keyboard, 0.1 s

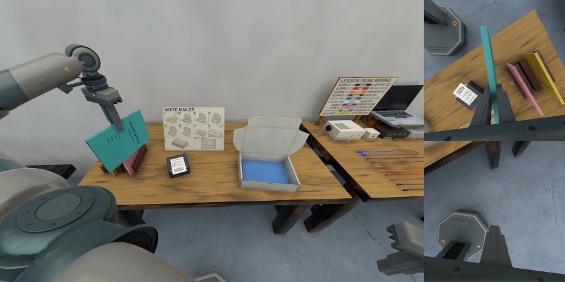R 452 489 68, 0 100 0, 85 -1 -53, 0. L -399 344 497, -1 100 0, -93 -1 38, 12. Base. Head 33 40. Camera 708, 0 65 76, 100 0 0

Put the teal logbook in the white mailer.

L> d22 e4 x11
